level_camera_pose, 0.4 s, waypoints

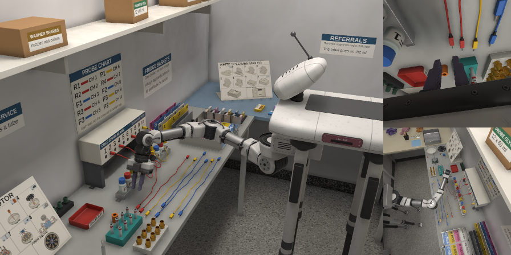R -248 984 1448, -17 92 -35, 94 4 -35, 22. Base. Camera 1934, 0 43 90, 100 0 0
R438746612483592465594504465022 B500500500

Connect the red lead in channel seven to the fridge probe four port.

R439763607483591461592500461022
